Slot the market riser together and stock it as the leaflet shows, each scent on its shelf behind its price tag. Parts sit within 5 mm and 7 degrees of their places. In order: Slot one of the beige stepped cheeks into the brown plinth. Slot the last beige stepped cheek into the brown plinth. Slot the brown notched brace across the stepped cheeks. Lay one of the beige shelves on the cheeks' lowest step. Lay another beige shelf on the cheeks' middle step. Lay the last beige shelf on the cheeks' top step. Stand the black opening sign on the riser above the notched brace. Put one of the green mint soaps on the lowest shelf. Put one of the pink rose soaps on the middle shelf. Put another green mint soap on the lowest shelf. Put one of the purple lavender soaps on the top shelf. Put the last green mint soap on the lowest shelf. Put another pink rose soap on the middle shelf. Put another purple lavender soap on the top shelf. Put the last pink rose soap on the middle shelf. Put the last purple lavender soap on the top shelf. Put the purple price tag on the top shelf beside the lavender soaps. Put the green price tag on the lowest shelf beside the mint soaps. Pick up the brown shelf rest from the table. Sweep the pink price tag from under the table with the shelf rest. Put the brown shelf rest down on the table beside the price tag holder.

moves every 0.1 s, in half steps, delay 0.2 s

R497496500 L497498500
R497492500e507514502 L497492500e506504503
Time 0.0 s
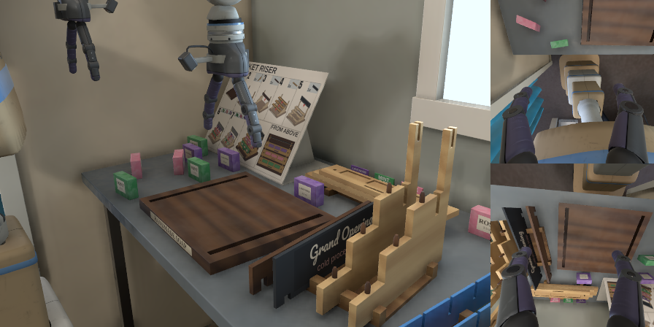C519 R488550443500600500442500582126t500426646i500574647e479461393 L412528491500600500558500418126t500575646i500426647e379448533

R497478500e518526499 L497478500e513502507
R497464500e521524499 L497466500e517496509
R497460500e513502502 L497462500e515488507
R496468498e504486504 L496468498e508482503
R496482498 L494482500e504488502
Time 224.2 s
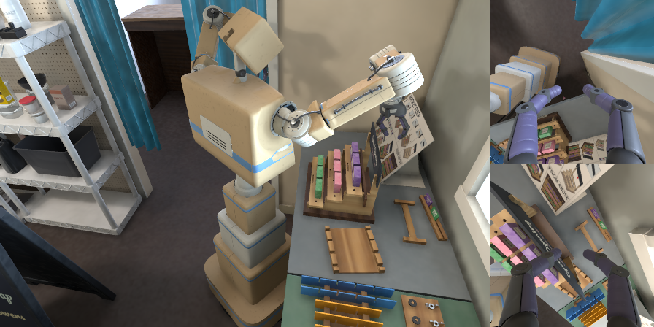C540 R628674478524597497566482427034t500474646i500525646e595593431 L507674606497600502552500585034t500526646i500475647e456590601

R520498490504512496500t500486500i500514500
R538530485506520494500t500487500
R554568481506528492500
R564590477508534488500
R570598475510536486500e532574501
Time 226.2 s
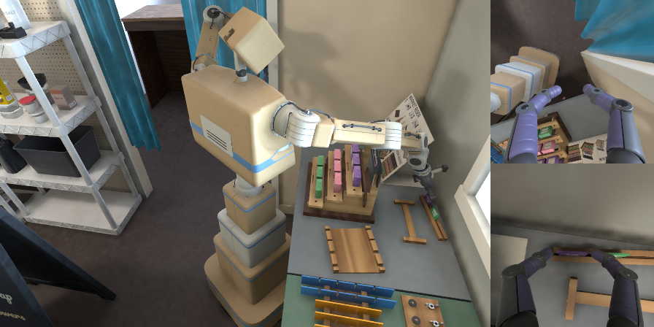C540 R676743463545589496489501401063t500460646i500539646e603651444 L507674606497600502552500585034t500526646i500475647e456590601

hold
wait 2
R494496498
hold
R494494498
hold
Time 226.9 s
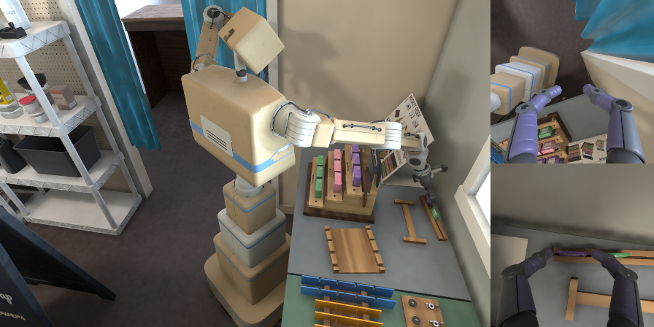C540 R676743463546589495489501401063t500460646i500539646e603651444 L508674606497600502552500585034t500526646i500475647e456590601

hold
hold
R496512500500500502500t500505500i500495500
R496526500500500504500
R494524500t500505500i500495500
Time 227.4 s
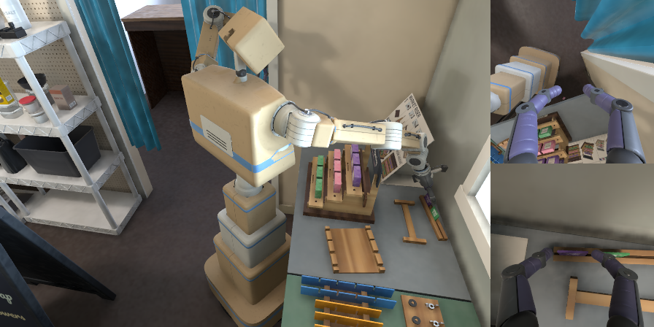C540 R676744463546589495489501401063t500460646i500539646e603650443 L508674606497600502552500585034t500526646i500475647e456590601

R494514500t500505500i500495500
Rt500505500i500495500
R494498498t500501500i500497500
Rt500505499i500491498
R494494498t500509498i500485497
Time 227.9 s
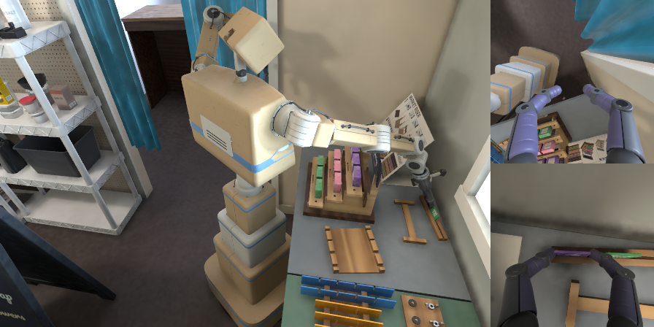C540 R676749463544590495489500401052t500466646i500534647e599659451 L507674606497600502552500585034t500526646i500475647e456590601

R494476496t500511497i500483496
R494452498t500512498i500482497
R490422500
R482402500i500483496
R472386504500502500500
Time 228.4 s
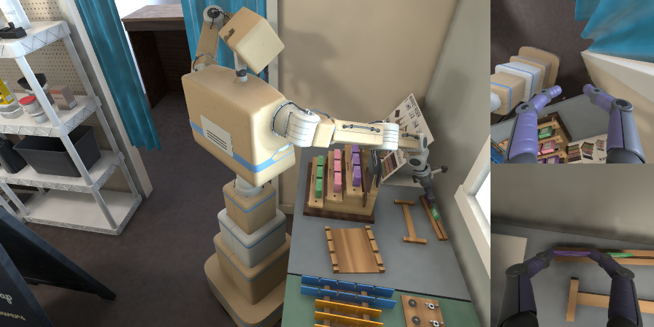C540 R676743463544589495489500401050t500467646i500533646e602653446 L508674606497600502552500585034t500526646i500475647e456590601

R460382509498502498500
R444386515498502498500
R430392519498504498500
R418400523498504496500
R410412527498504496500e494436508
